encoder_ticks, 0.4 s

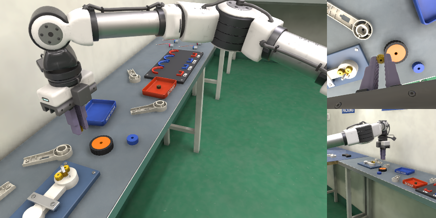R joints 40 102 -90 70 101 -94 48, 860 -49 84, 1 -1 -100, -31 -95 1, 12. Torso joints 517. Camera 585 346 424, 16 -81 -56, -99 -17 -3
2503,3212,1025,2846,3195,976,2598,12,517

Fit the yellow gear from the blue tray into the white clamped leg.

2436,3216,1023,2906,3209,987,2761,8,517
